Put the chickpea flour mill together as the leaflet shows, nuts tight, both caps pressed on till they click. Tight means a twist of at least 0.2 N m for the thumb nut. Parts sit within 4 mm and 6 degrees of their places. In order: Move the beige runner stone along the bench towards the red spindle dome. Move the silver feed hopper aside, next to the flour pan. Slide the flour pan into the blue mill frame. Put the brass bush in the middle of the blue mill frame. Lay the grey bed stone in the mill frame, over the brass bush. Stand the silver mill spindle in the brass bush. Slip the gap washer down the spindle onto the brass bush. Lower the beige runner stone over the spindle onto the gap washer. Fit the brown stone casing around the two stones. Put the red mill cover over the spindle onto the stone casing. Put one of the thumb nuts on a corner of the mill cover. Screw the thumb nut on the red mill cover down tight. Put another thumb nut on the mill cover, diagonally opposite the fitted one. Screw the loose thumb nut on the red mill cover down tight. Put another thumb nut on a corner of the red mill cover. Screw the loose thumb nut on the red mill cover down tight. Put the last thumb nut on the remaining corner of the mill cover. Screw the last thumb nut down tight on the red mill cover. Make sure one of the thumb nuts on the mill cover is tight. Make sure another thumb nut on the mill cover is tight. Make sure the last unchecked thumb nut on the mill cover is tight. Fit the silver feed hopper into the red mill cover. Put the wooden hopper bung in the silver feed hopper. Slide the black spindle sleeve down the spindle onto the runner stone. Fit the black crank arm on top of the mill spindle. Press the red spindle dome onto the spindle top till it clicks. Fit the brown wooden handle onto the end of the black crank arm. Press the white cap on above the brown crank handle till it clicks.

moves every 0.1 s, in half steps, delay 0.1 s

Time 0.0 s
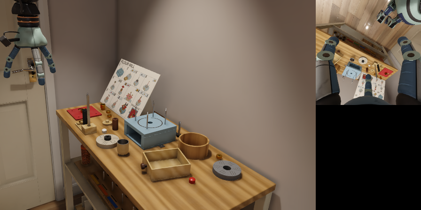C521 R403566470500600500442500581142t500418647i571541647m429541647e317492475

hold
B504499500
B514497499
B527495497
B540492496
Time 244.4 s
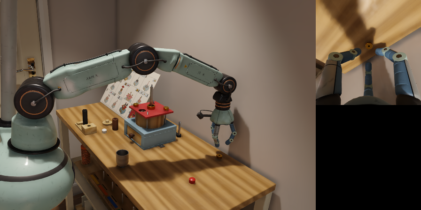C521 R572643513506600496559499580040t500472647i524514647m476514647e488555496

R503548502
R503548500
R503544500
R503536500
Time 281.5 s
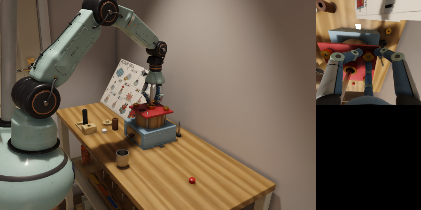C521 R501621572500600500597500525033t500475647i521512646m479513647e448518517

R500500500500382500500
R500500500500380500500t500506500i495498500m505497500
R500500500500382500500t500503500i498500500m501499500
R500500500500382500500t500506498i493496497m507495497
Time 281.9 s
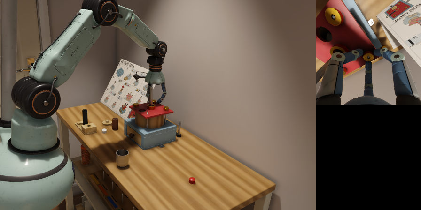C521 R501621572500600500542500591028t500478647i519511646m481512647e448517517

R500500500500380500500t500505500i496498500m504497500
R500500500500388500500
R500500500500430500500t500501499i499499499m502500499
R500502500500476500500t500505496i493494495m509497495
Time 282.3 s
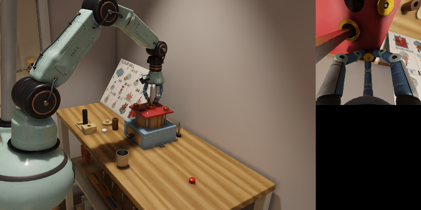C521 R502621572500600500462500592022t500482647i516511647m483509647e448517517

Rt500510494i487491491m515494491
Ri486491492m516494492
R498498499500508500500i487491493m515495493
R498498499500550500500t500505498i492494496m510498496
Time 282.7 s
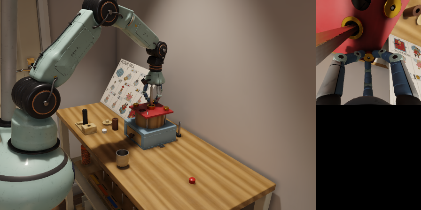C521 R502621572500600500458500591019t500483645i516510645m484508645e449518517

R498498499500594500500t500506498i491494496m511497496
R497498500500614500500t500507497i488494495m511495495
R499500502500618500500t500509496i486493493m513494493
R499500502500620500500i485493492m514493492
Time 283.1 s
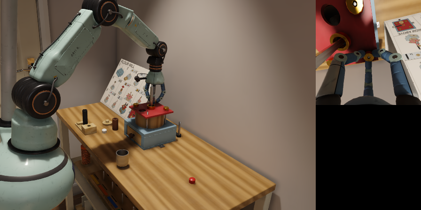C521 R502621572500600500514500599020t500483645i517509645m485509645e448517517

R499500502500620500500m513494493
R499500502502620501500
R499498502502618501500
R500498500500620500500
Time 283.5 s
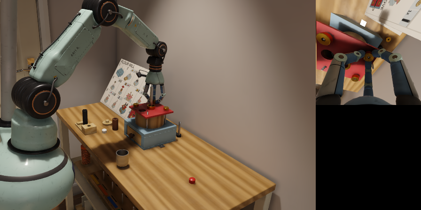C521 R501621572500600500591500541019t500483645i516509645m485508645e448517517

R500500500500620500500
R502498501500618500500
R502498501500620500500
R502498501500620500500
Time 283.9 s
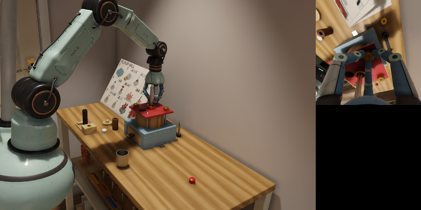C521 R501621572500600500594500465019t500482645i516508645m485509645e448518517

R502498501500620500500
R502498501500620500500
R501500498500620500500t500507497i488497495m508493495
R501498498500618500500t500502499i496502499m502495499
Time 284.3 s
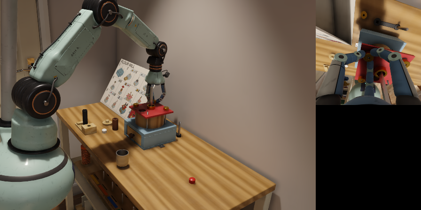C521 R501621573500600500520500402019t500483645i517503644m488514645e449518517

R500498497500608500500t500498500i501505501m497498500
R498498499500554500500t500496500i504506501m495499500
R499500502500460500500i503505501
Rm497498500
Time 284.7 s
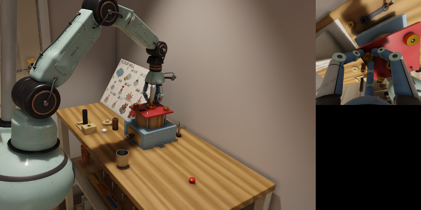C521 R501621572500600501464500407024t500480646i518506645m487515645e448517517

Ri500502500m498498500
hold
Rm499498500
Rt500495501i503503501m495501501
Rt500494501i504504501m494501501
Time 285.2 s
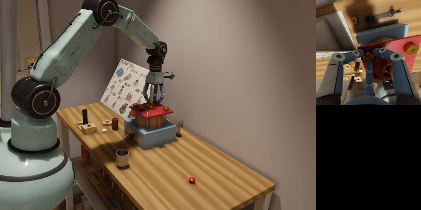C521 R501621572500600500485500401027t500478645i520509645m483513645e449518517

Ri504504501m494502501
hold
Rt500499500
Ri500501500
hold
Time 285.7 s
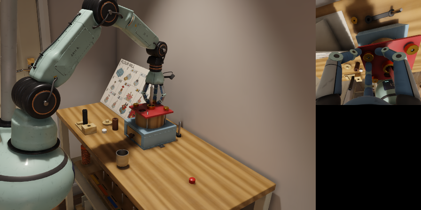C521 R501621572500600500485500401039t500472646i524513646m476514646e449518517

hold
R500486500
R502466501
R505436506503490500500
R510416513504476501500
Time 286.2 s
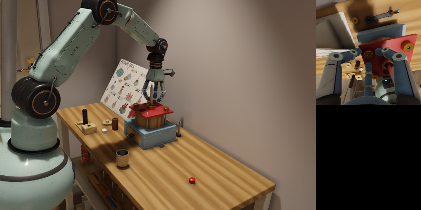C521 R502616573500600501486501401039t500472646i524514646m476514646e448517516

R519422525508452503500
R530444536512430504500
R537468544512418507500
R537484547511416509500
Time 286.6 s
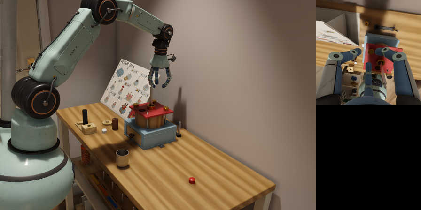C521 R507601579496600507527508404039t500472646i524514646m476514646e448516515

R537504547511416511500
R536524545511420511500
R532562537508438509500
R523594526504462505500
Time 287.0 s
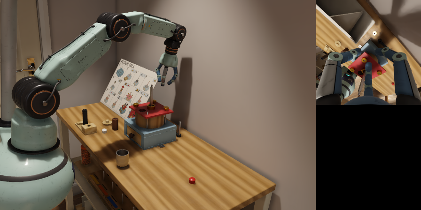C521 R514603589484598508576518437039t500472646i524514646m476514646e459532524

R513614515502482504500
R508616509
R506612505
R506602505
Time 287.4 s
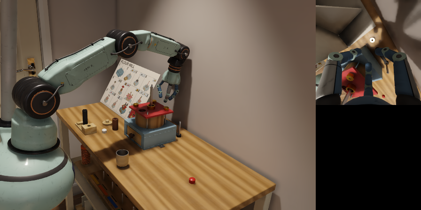C521 R517627592480598507582521447039t500472646i524514646m476514646e466548529

R504574505
R503546502
R502520501
hold
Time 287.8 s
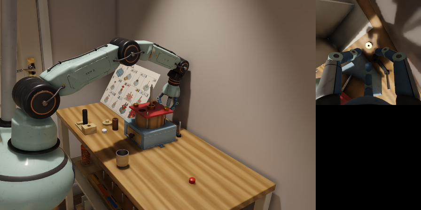C521 R518641592480598507582521447039t500472646i524514646m476514646e468556532

hold
hold
hold
R497514500
R494528501
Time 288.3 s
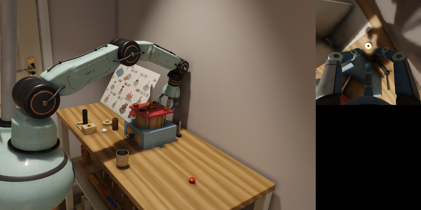C521 R518641592480598507582521447039t500472646i524514646m476514646e468556532

R493542502
R492548501
R490548503
R490544503
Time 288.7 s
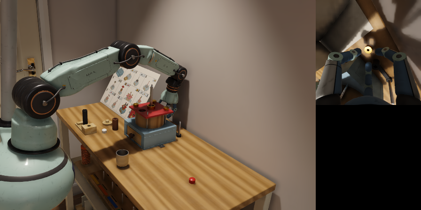C521 R516651593480598507582521447039t500472646i524514646m476514646e469559533

R493538502
R496528502
R497518500
hold
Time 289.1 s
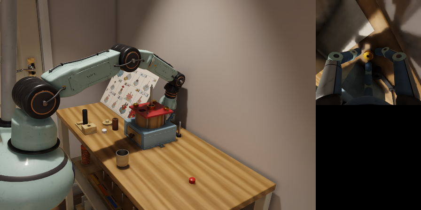C521 R515658593480598507582521447039t500472646i524513646m476514646e469563534

Ri501501501
Rt500505500i496498501m504497501
Rt500512501i491495501m509494501
Rt500512500i490495500m510494500
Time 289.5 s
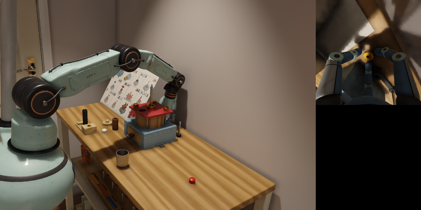C521 R515658593481598508582520447034t500475647i522512646m478513647e469563534

Ri490495500m510494500
Rt500502498i497498498m504498497
Rt500506495i491495494m510494493
Rt500512493i485492490m515491489
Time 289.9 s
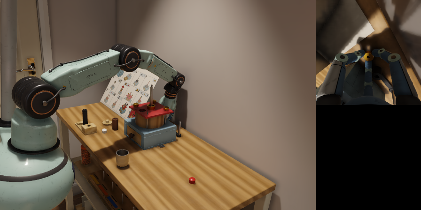C521 R515658593481598508582520447021t500482647i517509648m484510648e469562534

Rt500511494m514492491
Rt500510495m514492492
Ri487493493
hold
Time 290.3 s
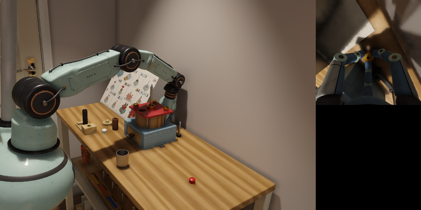C521 R515658593480598507582521447019t500483645i516509645m484509646e469563534

hold
R503482500
R507462498
R514430495
R516404492
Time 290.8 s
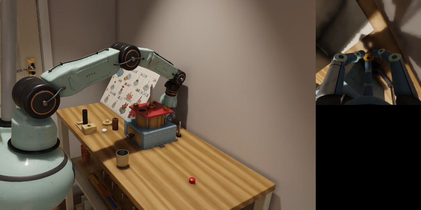C521 R515653593480598507582521447019t500483645i516509645m484509646e469561533

R507386491
R497378490
R489378489
R487378487500498500500
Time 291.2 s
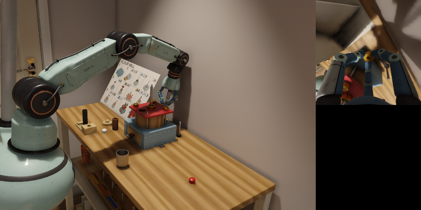C521 R517628591481598508582520447019t500483645i516509645m484509646e467549530

R485378486500492500500
R483378482497484500500
R482386471497462500500
R478398460498438499500
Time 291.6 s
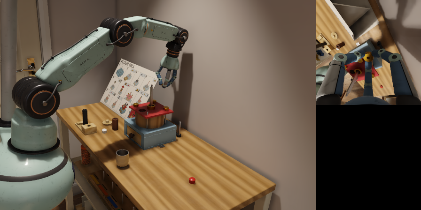C521 R514604588481598506585520452019t500483645i516509645m484509646e462537525

R477422454498420499500
R478446453498412499500
R481468455498410499500
R483478457498408499500
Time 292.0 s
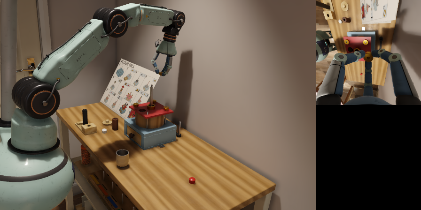C521 R508586577483598494598518511019t500483645i516509645m484509646e457528522

R483486457498408499500
R483492457500410500500
R483498454500410500500
R484500455500410500500
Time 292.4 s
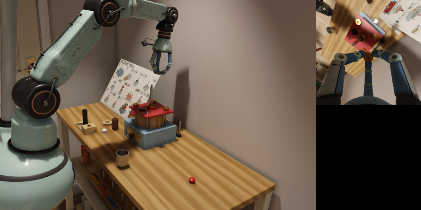C521 R505583567491598485569517571019t500483645i516509645m484509646e450518517

R483498457501410498500
R483498457501410498500
R483498454500410500500
R484500455502410501500
